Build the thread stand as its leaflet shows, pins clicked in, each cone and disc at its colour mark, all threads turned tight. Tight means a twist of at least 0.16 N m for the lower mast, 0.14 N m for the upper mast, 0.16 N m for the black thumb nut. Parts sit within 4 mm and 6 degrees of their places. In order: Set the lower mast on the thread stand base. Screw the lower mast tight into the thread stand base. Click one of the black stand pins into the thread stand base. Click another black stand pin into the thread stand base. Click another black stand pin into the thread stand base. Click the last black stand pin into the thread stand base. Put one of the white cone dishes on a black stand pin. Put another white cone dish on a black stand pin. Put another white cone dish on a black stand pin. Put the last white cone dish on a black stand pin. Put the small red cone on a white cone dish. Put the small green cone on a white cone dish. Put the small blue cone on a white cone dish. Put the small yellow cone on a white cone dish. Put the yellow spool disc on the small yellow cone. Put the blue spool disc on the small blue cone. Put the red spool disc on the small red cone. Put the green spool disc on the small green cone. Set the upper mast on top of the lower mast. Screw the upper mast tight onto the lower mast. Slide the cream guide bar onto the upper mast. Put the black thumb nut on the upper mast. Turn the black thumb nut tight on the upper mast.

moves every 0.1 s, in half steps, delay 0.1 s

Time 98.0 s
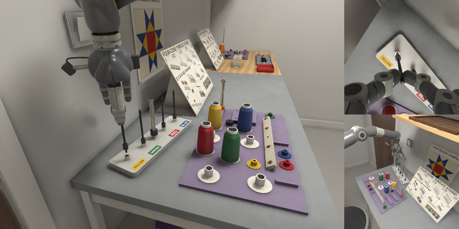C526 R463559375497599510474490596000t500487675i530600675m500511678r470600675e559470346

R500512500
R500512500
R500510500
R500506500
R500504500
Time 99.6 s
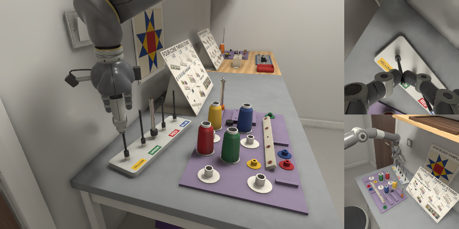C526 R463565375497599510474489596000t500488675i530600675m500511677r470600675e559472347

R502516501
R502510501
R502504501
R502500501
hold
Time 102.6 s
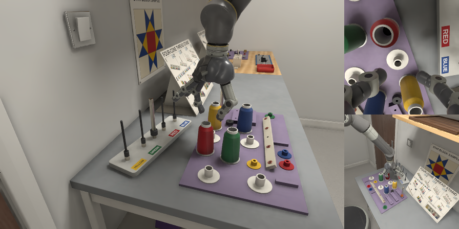C526 R529573403496600505427494568047t500464676i530624657m500534678r470625657e593432367

R506534500
hold
R500500500500500500500
hold
Rt500501500m500498500
R500508500t500505500m500495500
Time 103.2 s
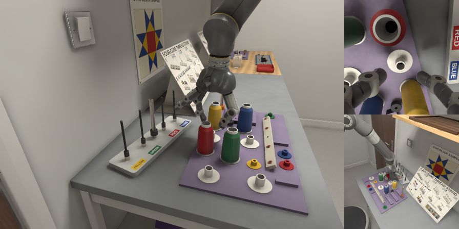C526 R530579403495600504424494565047t500464676i530624657m500534678r470625657e591435371

R500518500
R500528500t500505500m500495500
R500532500t500505500m500495500
R501532498t500504500m500495500
R501530498t500504500m500495500
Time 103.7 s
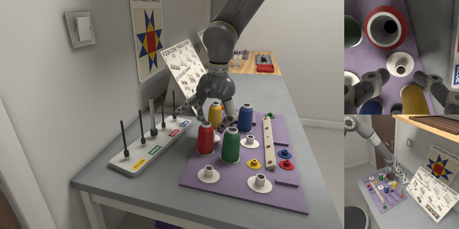C526 R530584403496600504424494565035t500469676i530624657m500528678r470625657e589439372

R500524500t500504500m500495500
R500516500t500504500m500495500
R499508502t500504500m500495500
Rt500504500m500495500
Rt500504500m500495500
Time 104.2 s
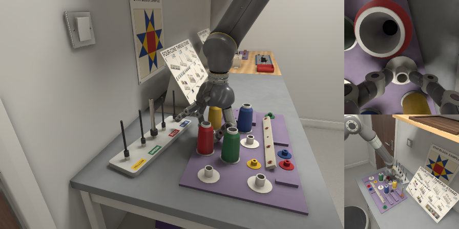C526 R530590403496600504424494565023t500475676i530624657m500521678r470625657e587442374

Rt500504500m500499500
Rt500502499i500499501m500495498r500499501
Rt500506498i500494505m500489496r500494505
Rt500509496i500493506m500483493r500493506
R500484500i500492506r500493506
R500460500t500510497i500492506m500484494r500492506
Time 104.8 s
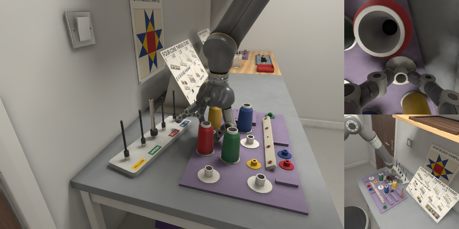C526 R530590403495600504424494565017t500477676i530620661m500518678r470620661e587442374

R496432500t500510497i500492506r500492506
R493412501500498500500i500492505r500492506
R482398506i500492505r500492505
R469394511501496498500i500492505r500492505
R449402518i500492505
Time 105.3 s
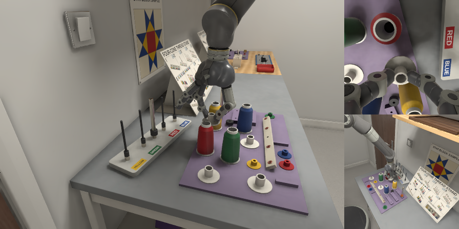C526 R528571404495600504424493564016t500478675i530608669m500518678r470610669e594432369

R432418523498498499500i500492505r500494503
R413440531498496499500
R401460534i500496502r500495502
R397482533500498500500r500495502
R401498534500498500500
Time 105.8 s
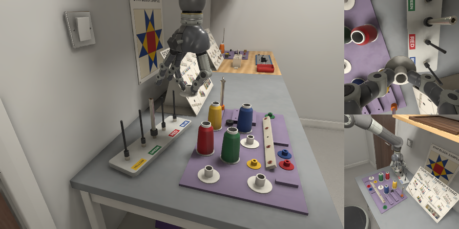C526 R508550411495600503421494562016t500478675i530599675m500518678r470600674e590436369

R421510528i500498500r500496502
R444516520
R470512509i500498501
R490504502
hold
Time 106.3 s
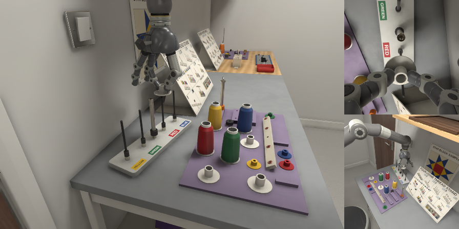C526 R490552417496600503421495561016t500478675i530596676m500518678r470595676e577453372

R500500500501498503500
hold
R500500500
hold
R500510500
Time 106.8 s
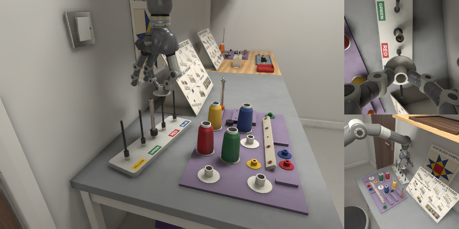C526 R490552417495600504420494560016t500478675i530595676m500518678r470595676e577453372

R499526502
R499538502e495518511
R499544502e495520513
R500548500
R501550498
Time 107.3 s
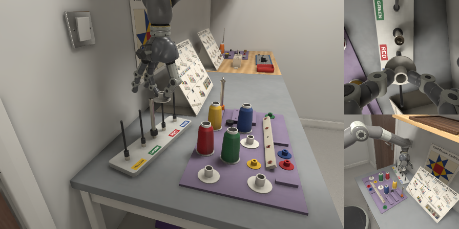C526 R489560417495600504420494560016t500478675i530595677m500518678r470595676e576456374

R500552500
R500554500
R500552500
R500550500
R500546500
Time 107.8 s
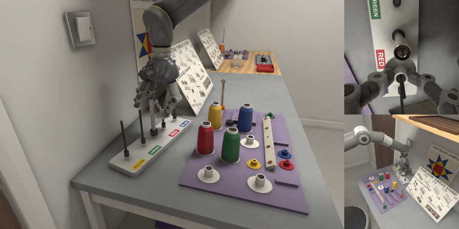C526 R489574417495600503420494560016t500478675i530595677m500518678r470595676e573463376

R500544500
R500538500
R500532500
R500522500
R500516500
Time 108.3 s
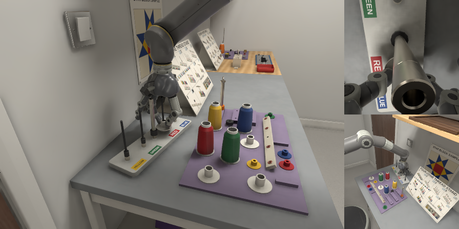C526 R489586417495600504420494560016t500478675i530595677m500518678r470595676e571470377

hold
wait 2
Rt500509497m500486495
Rt500504499m500494498
Rt500499500m500501500
R500496500t500498500m500502500
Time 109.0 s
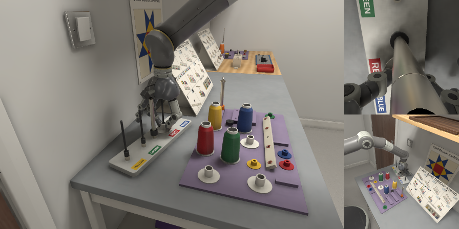C526 R489588417495600504420494560017t500478675i530595677m500518678r470595676e571471377

R500478500t500497500m500503500
R502456501t500496500m500503500
R502426501t500490500i500511494m500510500r500511494
R500404500t500489500i500517491m500513500r500519490
R500396496501502498500i500519489r500520488
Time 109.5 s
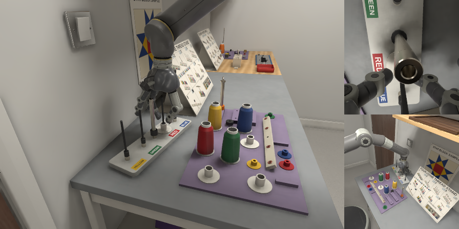C526 R489578417494600504420493560027t500473676i530596676m500523678r470596676e573465376

R503398488i500516489r500516489
R511414463502502496500i500510492r500507495
R522434438502502494500i500510492r500507495
R535462413504504495500i500507494r500506495
R542486400504506495500r500505495e526434448
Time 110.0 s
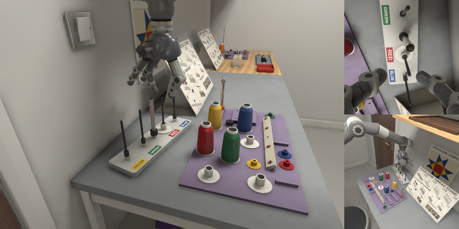C526 R492554410496600505421493561046t500464676i530620661m500534678r470618663e578448368

R549510399505504493500r500505496e521448450
R549526403505504493500i500503497
R550538406505506493500r500506494
R552546411505506493500
R552558418505504493500r500505496
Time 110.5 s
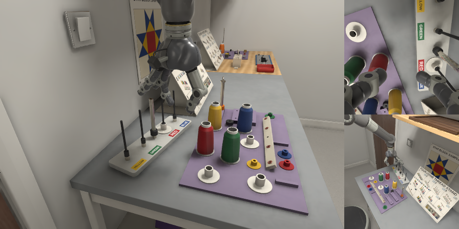C526 R505557383500599511424493565047t500464676i530622660m500534678r470621660e584433354

R550564423504504495500
R545566428504504495500
R540564436502504494500
R527552451r500502498
R518538468
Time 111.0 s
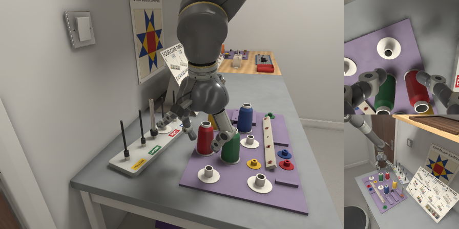C526 R518574362506599515427494568047t500464676i530622659m500534678r470624658e581433342

R509518484500500500500
R502504494
hold
hold
R500510500t500505500i500502498m500495500r500502498
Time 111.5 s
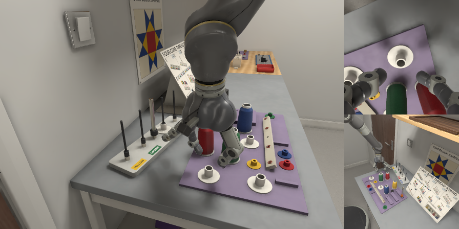C526 R520579358506599515427494568047t500464676i530622659m500534678r470623659e579435340

R500522500
R500530500m500495500
R500532500t500505500i500503497m500495500
R498532499t500505500m500495500
R500530500m500495500
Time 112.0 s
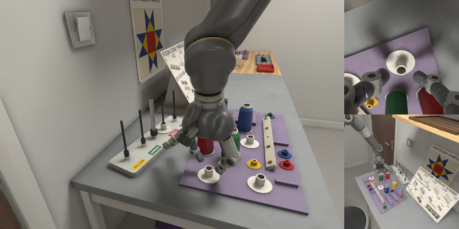C526 R520586358506599515427494568035t500470676i530621660m500528678r470622659e576438340

R500522500t500505500m500495500
R501514498t500505500m500495500
R501506498m500495500
Rt500504500m500495500
Rt500504500m500495500
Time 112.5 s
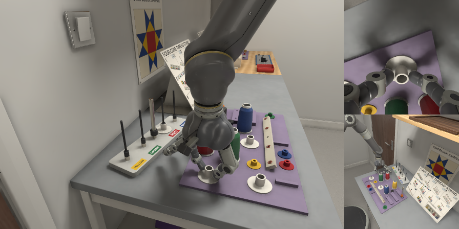C526 R520590358506599515427494568021t500476676i530621661m500521678r470622659e573442340

Rt500504500m500499500
Rt500503499i500503497m500494498r500502498
Rt500506497i500499500m500488495r500498501
R499496502t500509496i500496504m500482493r500494505
R499478502i500494505m500484493r500492506
R497456501500502500500t500510497i500494504m500484494r500494505
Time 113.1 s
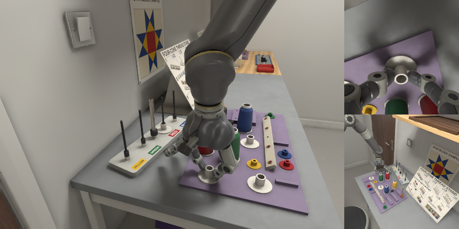C526 R520590358506599515427494568017t500478675i530617664m500518678r470617664e573442340

R491432507500506500500i500494504r500496503
R478414517500508500500i500495504r500498501
R462410529500508500500i500493504r500498501
R450416537501510498500
R437426547501512498500r500496502
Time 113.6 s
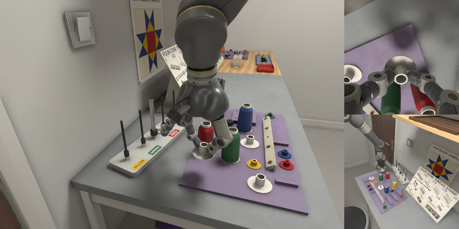C526 R515571361506599515431494572016t500478675i530609670m500518678r470608670e581433341

R428436552500512500500i500495503r500495503
R423446559500512500500i500494503r500495503e472536530
R420454562500512500500r500495503
R421464560500510500500
R421472558500510500500i500497501
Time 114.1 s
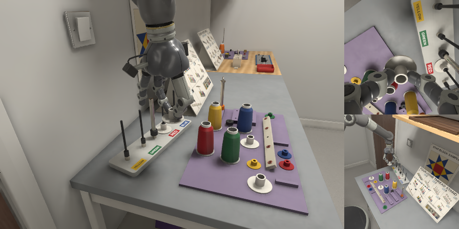C526 R496554376508599514439494579016t500478676i530599675m500518678r470603673e576440347

R429482550500508500500
R439494546502506501500i500497501r500499500
R446500540502506501500
R459512531
R474522521501502503500r500497501
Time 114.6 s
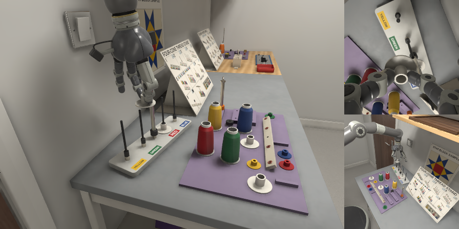C526 R477549389510599513446495584016t500478676i530595676m500518678r470600674e564463352

R488516512
R497504503t500510496r500496502
R498500499500500500500
hold
hold
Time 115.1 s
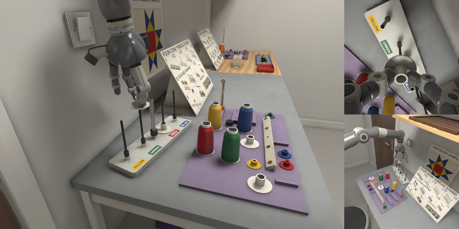C526 R474552392510599513447494584016t500478675i530595676m500518678r470596676e561471354

hold
hold
R500514500
R500532500
R500542500
